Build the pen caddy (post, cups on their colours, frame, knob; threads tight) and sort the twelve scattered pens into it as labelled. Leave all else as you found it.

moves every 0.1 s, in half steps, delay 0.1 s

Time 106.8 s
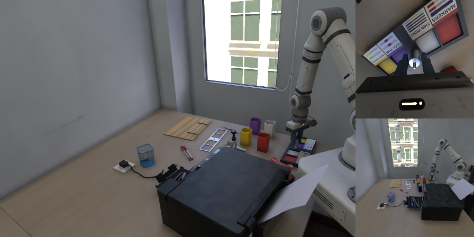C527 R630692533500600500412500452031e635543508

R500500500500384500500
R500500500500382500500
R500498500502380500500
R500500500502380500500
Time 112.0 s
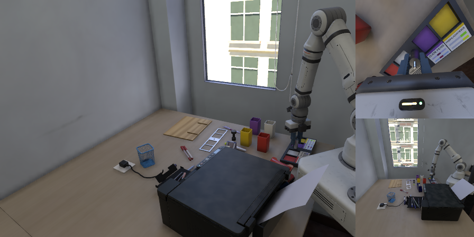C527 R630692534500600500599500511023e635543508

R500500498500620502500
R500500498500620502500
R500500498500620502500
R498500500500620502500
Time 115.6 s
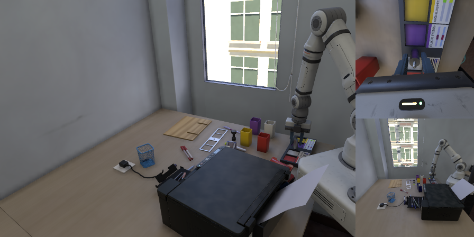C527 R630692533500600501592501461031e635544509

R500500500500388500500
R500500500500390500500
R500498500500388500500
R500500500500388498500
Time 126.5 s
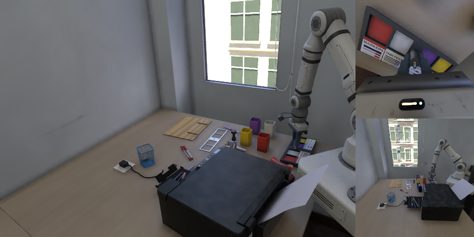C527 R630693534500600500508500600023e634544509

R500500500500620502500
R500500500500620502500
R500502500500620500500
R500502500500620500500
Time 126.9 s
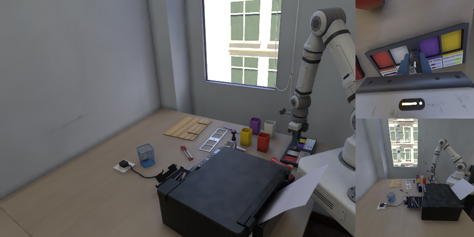C527 R630693534500600500580500560023e635544509

R500502500500620500500
R500502500500620500500
R500502500500620502500
R500502500500622502500
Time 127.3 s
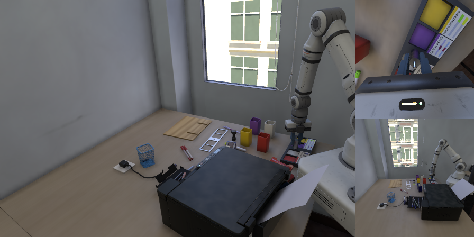C527 R630693534500600500598500482023e634544509

R500502500500622502500
R500502500500620502500
R500502500500620502500
R500502500500620500500
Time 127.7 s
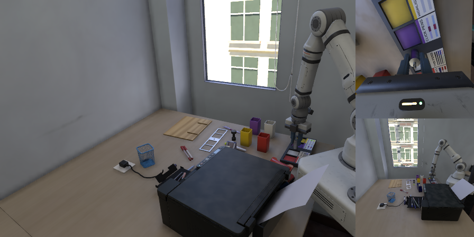C527 R630693534500600500552500414023e635544509

R500502500500620500500
R500502500500620502500
R500502500500620502500
R500502500500620500500
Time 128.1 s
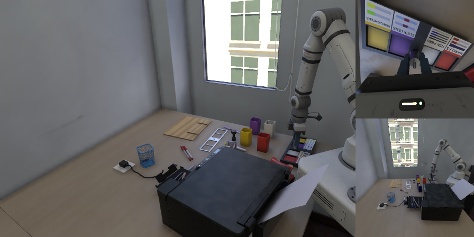C527 R630693534500600500471500404023e634544509

R500502500500620500500
R500502500500614500500
R500502500500574500500
R500502500500530500500
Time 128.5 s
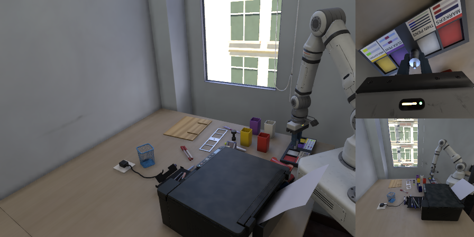C527 R630693533500600500411500454023e634544509

hold
hold
R500502500500500500510
R500502500500500500508
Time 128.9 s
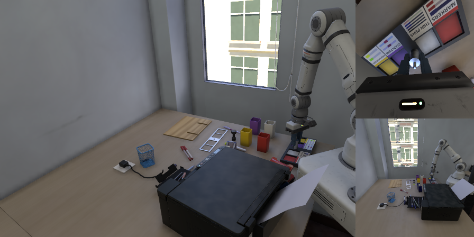C527 R630693533500600500409500459023e634544509

hold
hold
R500498500500492500500
R500498500500454500500
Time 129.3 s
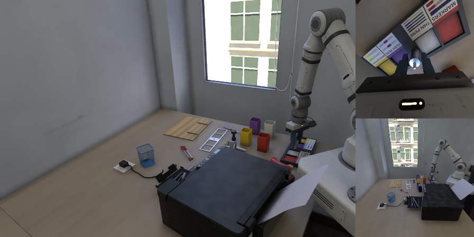C527 R630693534500600500409500459031e634544509

R500500500500414500500
R500500498500390500500
R500500500500386500500
R500500500500384500500
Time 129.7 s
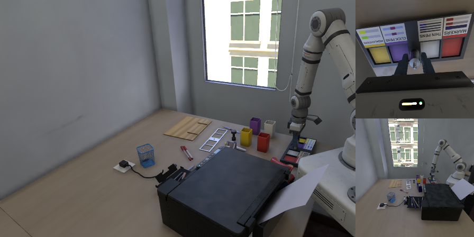C527 R630693533500600500447500415031e634544509

R500500500500384500500
R500500500500384500500
R500498500500384500500
R500500500500384500500
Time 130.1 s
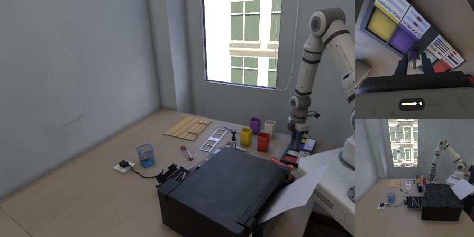C527 R630693534500600500525500403031e634544509

R500500500502384500500
R500500500502384500500
R500498498500384498500
R500500498500384498500
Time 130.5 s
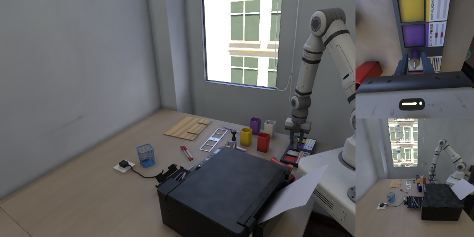C527 R630693534500600501587501452031e634544509

R500500500500384500500
R500500500500384500500
R500498500500392500500
R500500500500430498500
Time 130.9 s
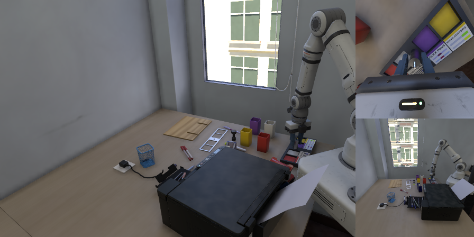C527 R630693533500600500595500530031e635544509

R500500500500470500500
R500500500500494500500
R500500500500500500469
hold
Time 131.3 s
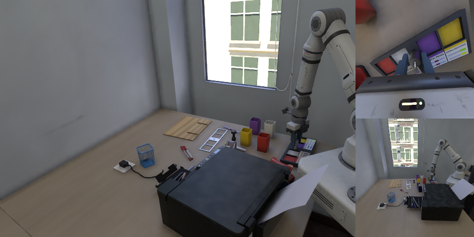C527 R630693533500600500587500550031e634544509

R500500500
hold
R500498500500508500500
R500500500500540500500
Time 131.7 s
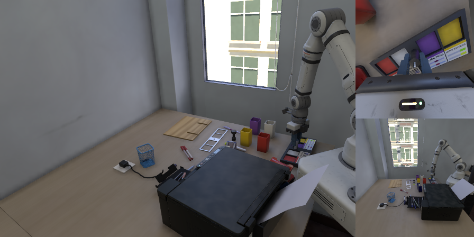C527 R630693534500600500587500550022e634544509

R500500500500576500500
R500500500500596500500
R500500500500600500500
R500500500500600502500
